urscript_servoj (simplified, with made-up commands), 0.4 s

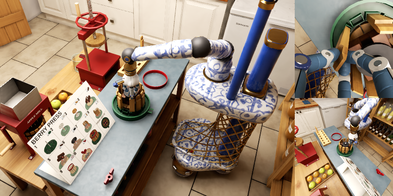R joints -81 55 -63 86 56 72 67, 427 382 178, -5 7 -100, 53 -85 -8, 4, tips 0 -15 146, 5 4 146, -6 5 145. Torso joints 579. Base. Camera -34 1184 1164, 28 -61 -74, -90 -43 1
servoj([-1.4122, 0.9684, -1.0909, 1.5000, 0.9704, 1.2587, 1.1750])
rq_move(248)
set_thumb([0.000, -0.015, 0.146])
set_index([0.005, 0.004, 0.146])
set_middle([-0.006, 0.005, 0.145])
set_torso([0.579])
set_base([0.000, 0.000, 0.0000])

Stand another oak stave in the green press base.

servoj([-1.3988, 0.9862, -1.0798, 1.4903, 0.9721, 1.2603, 1.1865])
rq_move(255)
set_thumb([0.000, -0.006, 0.142])
set_index([-0.004, -0.002, 0.140])
set_middle([0.003, -0.001, 0.140])
set_base([0.000, 0.000, 0.0001])
